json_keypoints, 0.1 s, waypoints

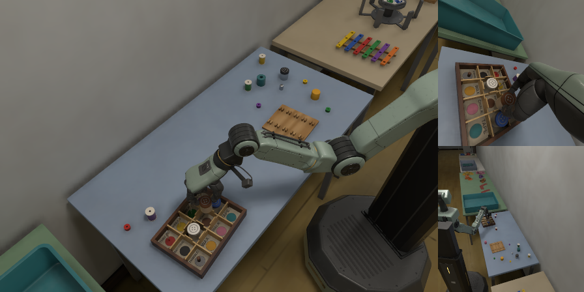R 755 -169 114, -1 0 -100, 97 -26 -1, 20, tips 19 28 148, 20 80 150, 8 54 75, -13 52 68. Base. Camera 916 355 1025, -25 -59 -77, -90 43 -4
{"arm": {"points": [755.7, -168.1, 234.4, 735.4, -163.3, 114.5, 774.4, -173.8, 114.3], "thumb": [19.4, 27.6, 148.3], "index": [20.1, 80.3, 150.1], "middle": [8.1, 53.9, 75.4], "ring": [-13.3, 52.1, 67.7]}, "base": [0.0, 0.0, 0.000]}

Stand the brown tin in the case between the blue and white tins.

{"arm": {"points": [766.3, -153.7, 222.4, 754.2, -150.7, 102.4, 778.3, -157.2, 102.4], "thumb": [20.5, 37.2, 146.2], "index": [21.4, 70.1, 147.9], "middle": [8.0, 53.9, 75.4], "ring": [-13.3, 52.2, 67.7]}, "base": [0.0, 0.0, 0.001]}
